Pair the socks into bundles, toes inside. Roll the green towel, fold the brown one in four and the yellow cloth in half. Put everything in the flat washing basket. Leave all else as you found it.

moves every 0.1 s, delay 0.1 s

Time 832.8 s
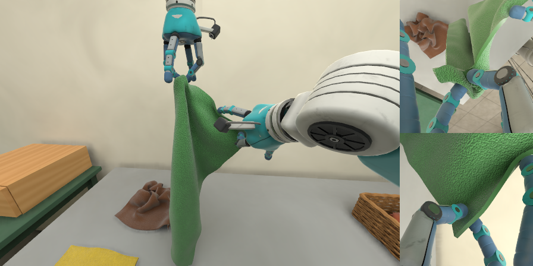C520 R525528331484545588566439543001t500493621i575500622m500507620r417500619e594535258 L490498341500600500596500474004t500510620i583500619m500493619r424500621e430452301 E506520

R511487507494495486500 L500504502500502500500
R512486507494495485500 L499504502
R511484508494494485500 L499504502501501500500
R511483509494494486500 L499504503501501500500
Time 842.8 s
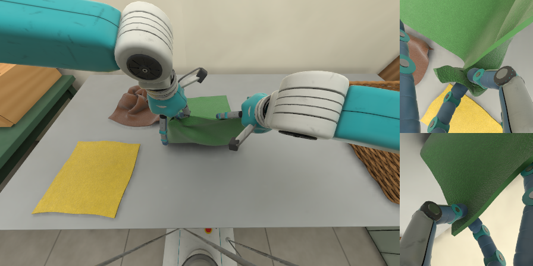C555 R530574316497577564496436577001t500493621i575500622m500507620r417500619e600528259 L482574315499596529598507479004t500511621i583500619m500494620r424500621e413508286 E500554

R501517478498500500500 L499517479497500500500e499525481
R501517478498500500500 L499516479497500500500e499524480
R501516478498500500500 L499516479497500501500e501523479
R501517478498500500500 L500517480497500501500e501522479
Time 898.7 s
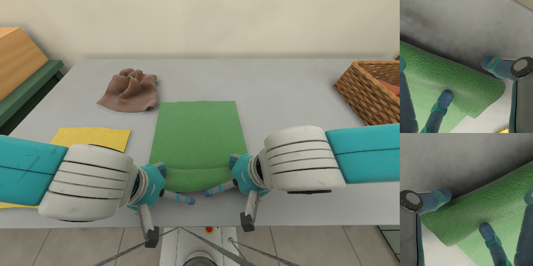C555 R524594281490597521460477589048t500469623i592500612m500531623r405500610e599524266 L473594275507597521468522408049t500531623i594500611m500468623r404500608e399523267 E500554

Rt500504500i504500496m500496500r499500499 L500501500t500497500i502500498m500504500r499500500
R500500500501500500500t500503500i502500498m500495499 L499501500t500497500i501500499m500506499r500500501
Rt500510497i499500501m500485495r500500499 L499500499501500500500t500491497i496500503m500515495r503500503
R501500499501500500500t500517493i495500504m500475488r502500502 Lt500483493i495500504m500526488r505500504
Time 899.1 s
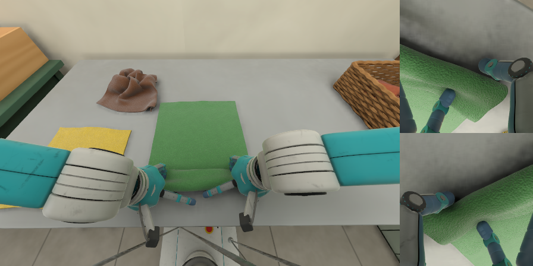C555 R524594281490597522460476589039t500474622i595500609m500526623r406500611e599524266 L473594275508597522468523408040t500527622i595500609m500473623r403500608e399523266 E500554

R500499499501500501500t500520490m500471484r505500504 L500500499501500500500t500482492i495500504m500526487r507500506
R501499499501500501500t500515493i495500504m500479488r505500504 L500500499501500500500t500482491i495500504m500525485r507500505
R501500499501500500500t500508497i495500504m500487494r505500503 L499500499502500500500t500488495i495500504m500516491r505500503
R501500498502500500500i494500504r504500503 Lt500490496i494500504m500514493r503500502
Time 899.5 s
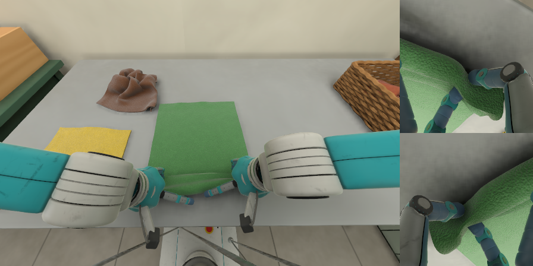C555 R523594281489597523460474588008t500488618i590500614m500510617r413500616e600524265 L473595275508597524468526409006t500512617i589500615m500492615r413500616e399523266 E500554

R501500499t500510495i494500504m500484491r503500502 L499499498501500499500t500489494i494500504m500516491r505500503
R501501499501500501500t500512494i495500503m500483490r504500502 L499500499502500499500t500488495i494500504m500516493r506500503
R501501499502500501500t500513493i494500503m500482489r502500501 L499500499t500489496i494500503m500513495r505500503
R502501498i495500503m500482490r502500501 L499500498502500499500t500491497m500511496r505500502
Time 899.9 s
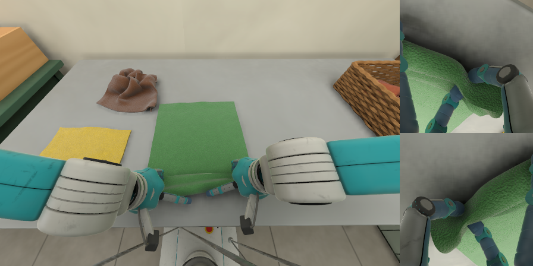C555 R523594281488596526461471587008t500488619i583500618m500509617r417500619e600525264 L473595275509596526468528409006t500512620i582500619m500493618r419500619e399524265 E500554

R502501499502500500500t500515492i495500503m500479487r504500502 L499500499503500499500t500490496i497500502r505500502
R501501499503500501500t500517490i496500502m500477484 L499501499503500499500i496500502
R502502499503500501500m500476483 L499501499503500499500t500491495m500511495r503500501
Rt500517489r503500501 Li499500500m500511495
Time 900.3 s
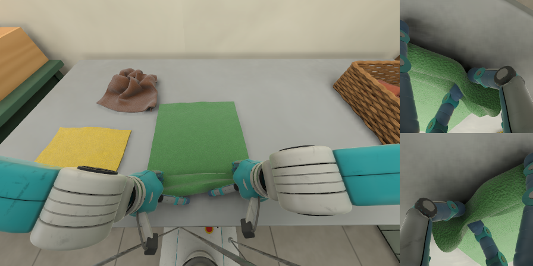C555 R524594281486595529461468586007t500489620i578500621m500510619r421500620e601525263 L473595274511595531469533411006t500511621i577500622m500492619r424500621e398525263 E500554

Ri498500501m500476483r503500501 Lt500492496i499500500m500511495
Rt500516490i498500501m500476484r503500501 Li499500500
Rt500517489m500475482r502500501 Lt500486491i501500500m500518488r498500500
Rt500517488m500474481 Lt500480486i501500500m500526480
Lm500526479r499500500
Lt500480486i499500500r501500500
hold
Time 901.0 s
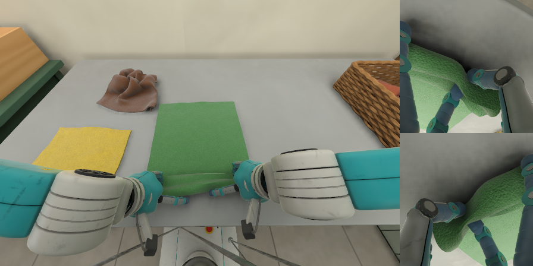C555 R524594280486594530461467586007t500490620i576500622m500510619r425500622e601525263 L473595274511594531469533411005t500510621i576500622m500492619r424500622e397525263 E500554

Li499500500r501500500
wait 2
R502498495498501499500 L499497495498499501500
R502494490496502498500 L500493490495498502500
R502492488495502497500e498498504 L500491487494498502500e503499503
R502491488495501497500 L500490489495499502500
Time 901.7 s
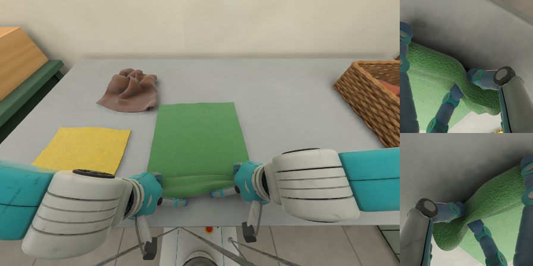C555 R524593278488596526462471588006t500490620i576500622m500509619r425500622e601525263 L473593271509596527470529409005t500510621i576500622m500492619r424500622e398524263 E500554

R501491490495501498500t500518488 L500490491495499502500
R501490492494502498500 L499490492494498502500
R501489493491503496500 L500489493491496503500
R500489494488504495500 L500489495488495504500
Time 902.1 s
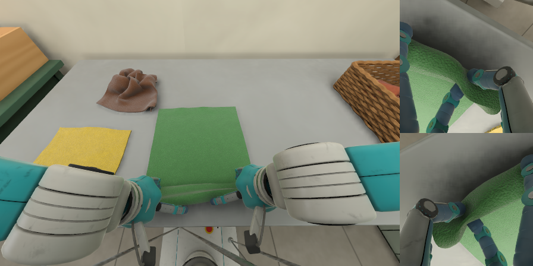C555 R524589273492598518463480591006t500489620i576500622m500509619r425500622e600525265 L473589267506598519471520406004t500510621i576500622m500493619r424500622e399524265 E500554

R500490496487505495500 L500490497487495504500
R501490497487505495500 L500491498487495504500m500525481
R501492500487504495500t500519487 L500492500487496503500
R500494503487504496500 L500494503487496503500
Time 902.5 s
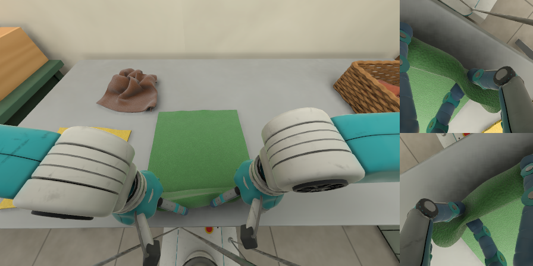C555 R524586271498600502468497595006t500489621i576500622m500508619r425500622e597524267 L473586266500600503477503403004t500511621i576500622m500493619r424500622e401524267 E500554

R500496507487504496500 L499496507487496503500e505494510
R501496509488504496500 L499496509487496502500
R500496511488504497500t500520486 L499496511487496502500
R500497511487503497500 L499497512487497502500
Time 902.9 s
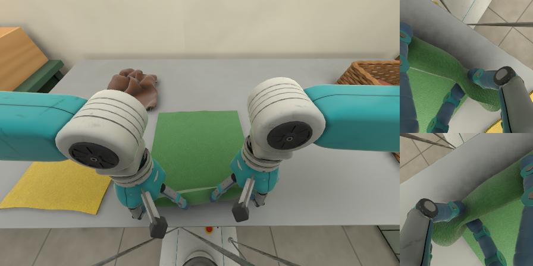C555 R524584274504598481474519595005t500488621i576500622m500507618r425500622e592523271 L473584268497598481483481403004t500511622i576500622m500494618r424500622e404521271 E500554

R501498512487503496500 L499498513487497503500
R501498512488504496500 L499499513487496503500
R501499512487504497500 L499500513487496502500
R500501512486504497500 L498501513486496502500
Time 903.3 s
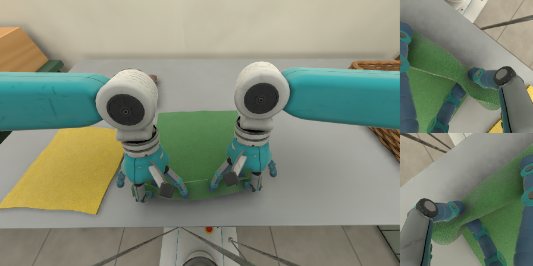C555 R524584278507593463480538590005t500488621i576500622m500506618r425500622e587522274 L473584273495593462488462408004t500512622i576500622m500495618r424500622e408520274 E500554

R501502513486504497500 L498502514486496502500
R501503514487504497500 L498503515486495501500
R501505513487504497500 L498504515486495501500t500478484
R501506511486504498500 L497506513486496502500
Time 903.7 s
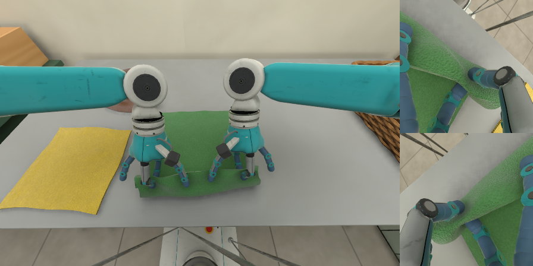C555 R524585283508584447485554583005t500488621i575500622m500506617r425500622e581521277 L473585278496584446493446416004t500512622i576500622m500495617r424500622e412520276 E500554

R502506510487504498500m500478484 L498507512487496501500m500522483
R502507509488504498500 L498507511488496501500
R502509508489504498500 L497509509489497501500
R502510507490503498500 L497510507490497501500
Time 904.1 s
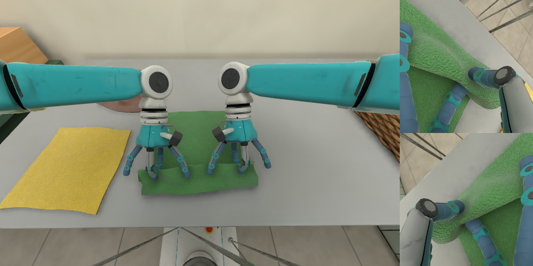C555 R523588287506570429492571570005t500488622i575500622m500505617r425500622e566520279 L473588283499570429499429430003t500512622i575500622m500496617r424500622e425520278 E500554

R502506504493502499500 L498506504494497501500
hold
hold
L498499500500500500500
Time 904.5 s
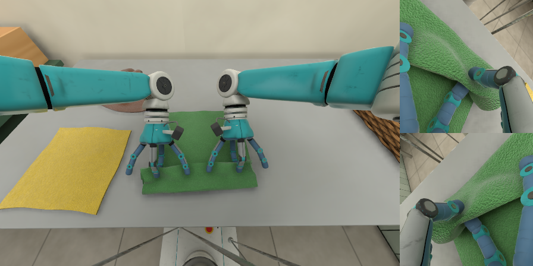C555 R523590288505564423494577564004t500487622i575500622m500505617r425500622e558518280 L473591285501565424501424435003t500512622i575500622m500496617r424500622e430520278 E500554

hold
L497500500500500501500
hold
hold
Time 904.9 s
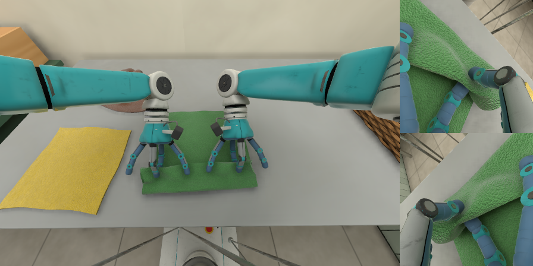C555 R523590288505564423494577564004t500487622i575500622m500505617r425500622e558518280 L472591285501564423500423436003t500513622i575500622m500496617r424500622e430520278 E500554

R502499500503501499500 L498499500502499501500
R502498501505502499500t500520487m500481487 L498498500505498501500t500480486m500519487
R502498501506502499500t500517489m500484490 L498498500506498501500t500484490i500500501m500514493r501500500
R502498501506502499500t500516490m500486491 L498498501506498501500t500486491i501500500m500511494
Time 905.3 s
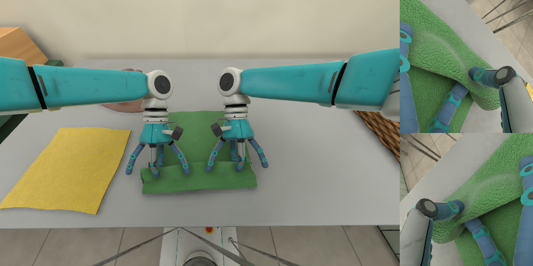C555 R523590289504568426495574567005t500487622i575500622m500505617r425500622e561519280 L473590285502568426501426432004t500513623i575500622m500496617r424500622e428520278 E500554

R501498501506502500500t500512493i506500497m500491495r495500497 L498498502506498501500t500489494i506500497m500506498r495500498
R502498503506502500500t500502498i512500494m500503502r488500494 L499498503506498500500t500498498i514500492m500495503r485500492
R502497504505502500500t500495500i519500488m500512505r484500491 L498498504505499500500t500504500i514500492m500487505r484500491
R501497506505501500500t500494501i516500488m500514506r487500491 L498498506505499501500t500505500i512500492m500487504r486500491
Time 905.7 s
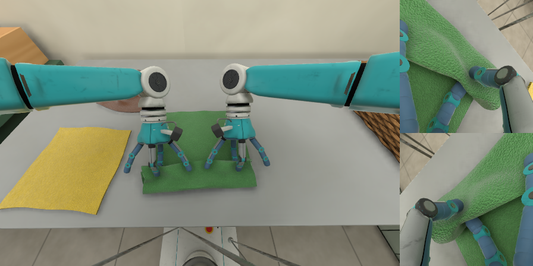C555 R523590290503574433496567574012t500485622i586500617m500510620r413500616e569520279 L472590286503574433503433426011t500514622i585500617m500490621r414500616e422520278 E500554

R500498509505500500500t500493501i511500491m500514504 L499498509505499501500t500508501i511500491m500486503r490500493
R499498510505500500500t500494501 L500498511505500500500t500505501m500492502
R499498508504500500500t500497500m500504500 L500498509505500500500t500504500
R500497506505500500500t500498500r496500497 L500497506506500500500t500503500m500498500r498500498
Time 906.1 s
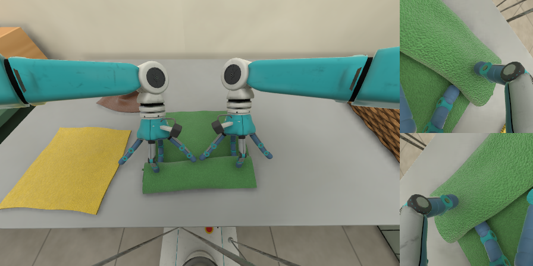C555 R523590294503578438496562578032t500478623i594500610m500523624r410500614e570519280 L472590291503579438504438422030t500521623i595500609m500478624r405500610e421519279 E500554

R500496503509499501500e516498502 L500496502509502500500
R500495499513497502500t500498500m500502500 L500495499513503500500t500502500m500498500e482496501
R500493498515496502500r497500497 L500493498515504500500m500498500
R500491497516496501500t500498500m500502500r497500497 L500491498515504499500t500502500m500498500
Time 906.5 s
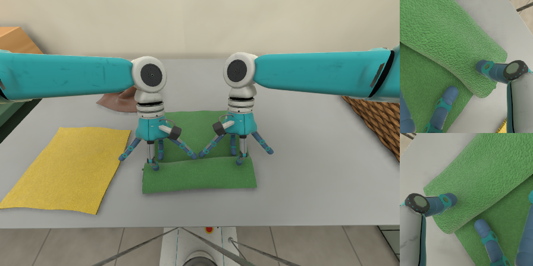C555 R523588295503587450493550586034t500476623i595500610m500524623r407500611e575518281 L472588291501587450502450413034t500524623i596500608m500477623r405500610e416518279 E500554

R500491496515497501500r497500497 L500491496515504499500
R500491496515497502500t500498500m500502500 L501491496515503500500t500502500m500498500
R500491496515496502500 L501491496515503500500
R500492496515496502500t500498500m500503500 L500492496515504499500t500502500m500497500
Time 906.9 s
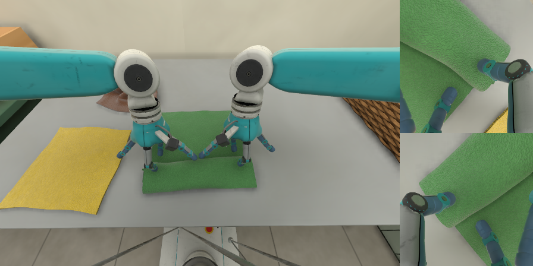C555 R523585294503596472487528595038t500474623i595500610m500526623r407500611e585518279 L472585291499596471496471404038t500526623i596500608m500475623r405500610e409516278 E500554

R500494495515497502500t500498500m500502500 L500494495515504499500
R500495494514497501500t500497500m500503500 L501495494515504499500t500503500m500497500
R500496493511495502500 L500496493512505499500t500502500
R500498492508493502500t500497500m500503500 L500498492508506499500t500503500m500497500
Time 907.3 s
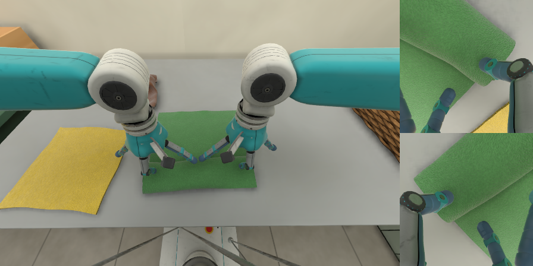C555 R523583293500600494480506598044t500471623i595500610m500529623r407500611e592518277 L472583289500600495489495401044t500529623i596500608m500471623r405500610e403515276 E500554

R500499490507493502500m500502500 L500499490506507499500
R501499488507493502500t500498500m500502500 L501499488506507499500t500502500m500497500
R501499486507493502500 L501499485507507499500
R501500484506493502500t500498500m500503500 L501499484507507498500t500502500m500498500
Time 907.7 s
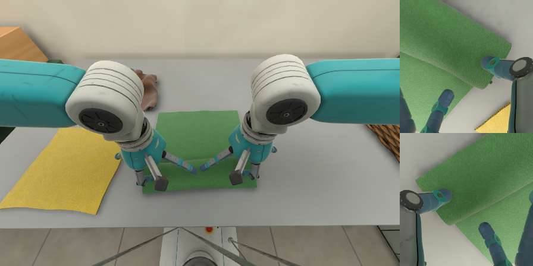C555 R523583288497600505470495595049t500469623i595500610m500531624r407500611e596519274 L472583284501600505479505402049t500531623i596500608m500469624r405500610e401516275 E500554

R501500483506493502500t500498500 L500500483507507498500t500502500
R501500483506494501500 L500500483506506499500
R500499489504496501500 L500499489504504500500
R500499496
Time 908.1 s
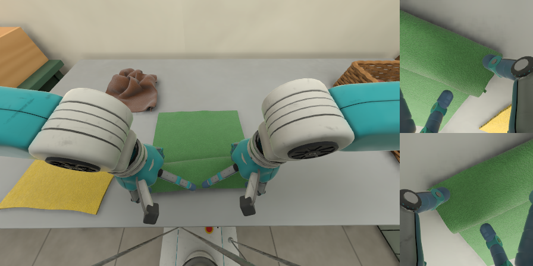C555 R523583282494599512462486592053t500467623i595500610m500533624r407500611e598520272 L472583278504599513471514405052t500533623i596500608m500467624r405500610e399518272 E500554

hold
L500500500
hold
hold
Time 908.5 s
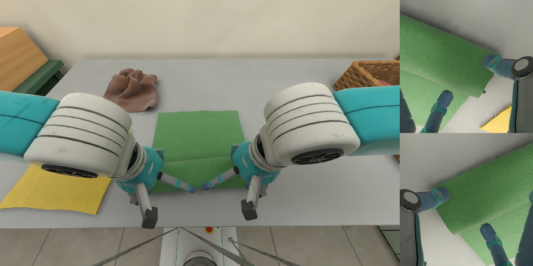C555 R524583282494599512462486592053t500467623i595500610m500533624r407500611e598520271 L472584278504599513471514405052t500533623i596500608m500467624r405500610e399518272 E500554

R500499502499501500500t500497500m500503500 L500499501499500499500t500503500m500497500
R500499504t500496500 L500499502498499499500m500496500
R500499504498501501500t500495500m500505500 L500499503t500505500m500495500
R500499504t500497500 L500499503499499499500t500503500
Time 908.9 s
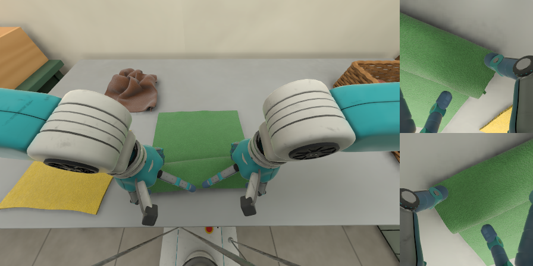C555 R523584283494599511463488592060t500463623i595500610m500536624r407500611e598520272 L473584279504599511471512405059t500536623i596500608m500464624r405500610e399518272 E500554

R500499504498501500500t500495500m500506500 L500499503498499499500t500505500m500495500
R500499504498501500500t500497500m500503500 L500500503498499499500t500503500
R500500503498501501500t500494500m500506500 L501500503498499499500t500505500m500495500
R500500503t500497500m500504500 L500500502498499499500t500503500
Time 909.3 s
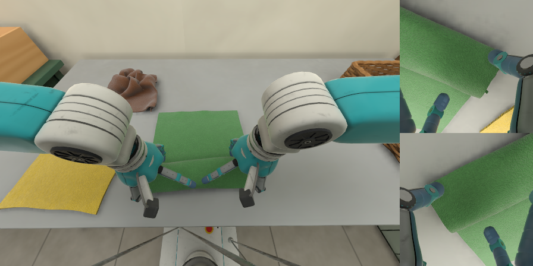C555 R523584285493599508464490593068t500459623i595500610m500540624r407500611e598519272 L473584281506599509473510404067t500540623i596500608m500460624r405500610e399517272 E500554

R500500503499501501500t500493500m500507500 L500500502t500505500m500495500
R500500503498501501500t500497500m500504500 L500500502499499499500
R500501502t500493500m500507500 L500500501498499499500t500505500m500494500
R500501502498501501500t500496500m500504500 L500501501498499499500m500496500
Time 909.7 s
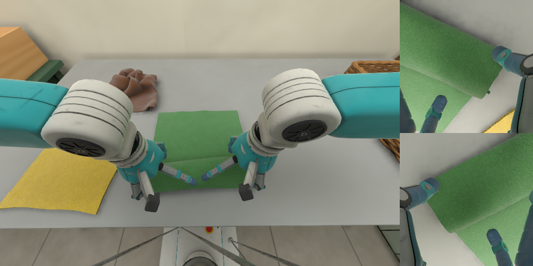C555 R523585286492600505466492594081t500453623i595500610m500547624r407500611e598519273 L473585282507600506474508404078t500546623i596500608m500455624r405500610e398517272 E500554

R500501502498501501500t500493500m500507500 L500501501498499499500t500505500m500495500
R500501502498501500500t500496500m500504500e500497503 L500501501t500504500m500496500e500497503
R500501501498501500500t500493500m500507500 L500501501498499499500t500505500m500495500
R500501501498501501500t500497500m500504500 L500501501t500504500
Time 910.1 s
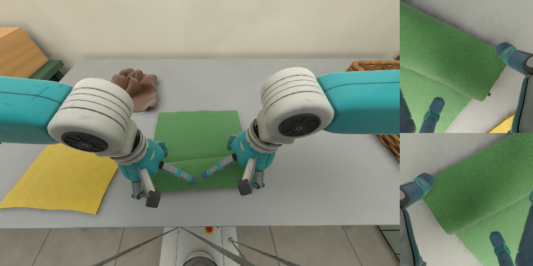C555 R523585287491600503467495594093t500447623i595500610m500553624r406500611e598519273 L473585282508600504476506403087t500550623i596500608m500450624r405500610e398517273 E500554

R500501500t500494500m500507500r497500497 L499501500498499500500t500505500m500495500
R500502499499501501500m500505499 L500502499498499499500
R500503499 L500503500
R500504500 L500504500
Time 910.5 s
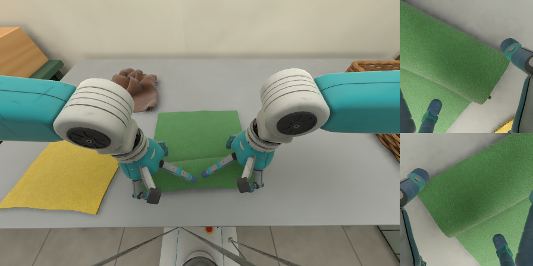C555 R523587287490599501469496595106t500440623i595500610m500560623r407500611e598519273 L473587282510600501477503403098t500556623i596500608m500445624r405500610e398517272 E500554

R500506500 L500506500
R500508499 L500508499
R500510499 L500510499
R500511499 L500511499
